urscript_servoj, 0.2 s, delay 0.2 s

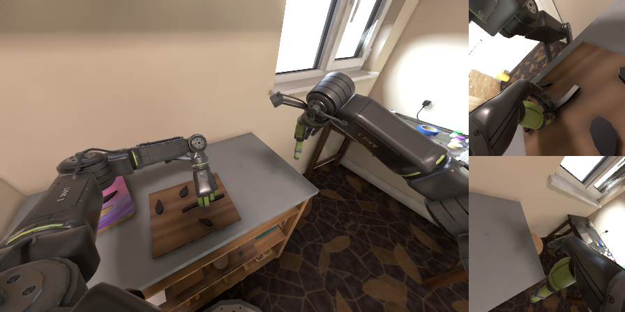R joints 88 16 -65 87 -128 98 -120, 568 -30 246, 0 0 -100, 100 0 0, 96, tips 15 -12 123, 21 106 124, 4 106 125, -13 107 122, -28 104 102. L joints 73 53 -84 88 115 -94 -108, 399 257 28, 0 0 -100, 79 62 0, 8, tips 15 -33 124, 24 -57 125, 7 -57 125, -10 -40 64, -21 -39 58. Torso joints 368. Base. Camera 104 30 547, 73 25 -64, 33 -94 0
servoj([1.5372, 0.2836, -1.1367, 1.5211, -2.2348, 1.7095, -2.0980]) # right
rq_move(0) # right
set_thumb([0.015, -0.012, 0.123]) # right
set_index([0.021, 0.106, 0.124]) # right
set_middle([0.004, 0.106, 0.125]) # right
set_ring([-0.013, 0.107, 0.122]) # right
set_little([-0.028, 0.104, 0.102]) # right
servoj([1.2757, 0.9184, -1.4629, 1.5296, 2.0112, -1.6351, -1.8846]) # left
rq_move(233) # left
set_thumb([0.015, -0.033, 0.124]) # left
set_index([0.024, -0.057, 0.125]) # left
set_middle([0.007, -0.057, 0.125]) # left
set_ring([-0.010, -0.040, 0.064]) # left
set_little([-0.021, -0.039, 0.058]) # left
set_torso([0.368])
set_base([0.000, 0.000, 0.0000])

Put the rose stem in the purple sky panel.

servoj([1.5376, 0.2830, -1.1367, 1.5225, -2.2349, 1.7107, -2.0969]) # right
servoj([1.3097, 1.0074, -1.4205, 1.5933, 2.0570, -1.6630, -1.8121]) # left
rq_move(255) # left
set_thumb([0.016, -0.047, 0.120]) # left
set_index([0.023, -0.050, 0.123]) # left
set_middle([0.006, -0.049, 0.122]) # left
set_ring([-0.010, -0.040, 0.059]) # left
set_little([-0.021, -0.039, 0.054]) # left
set_base([0.000, 0.000, -0.0001])
